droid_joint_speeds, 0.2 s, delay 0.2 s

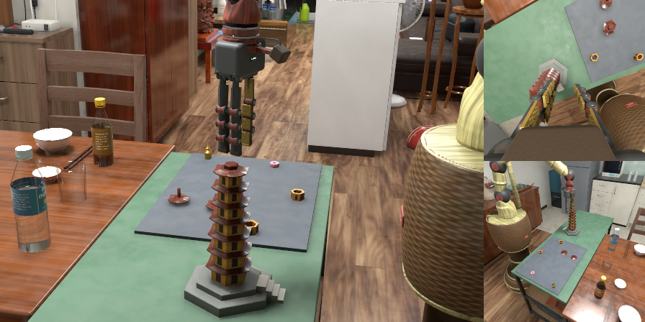R joints -28 10 28 89 0 52 49, 532 269 280, 0 1 -100, -36 -93 -1, 44. Torso joints 227. Base. Camera 337 1301 649, 17 -92 -37, -98 -19 2

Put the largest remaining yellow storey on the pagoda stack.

[0.28, 0.03, 0.19, 0.15, 0.06, -0.38, -0.99, 0.62, 0.000, 0.000, 0.000, 0.00]
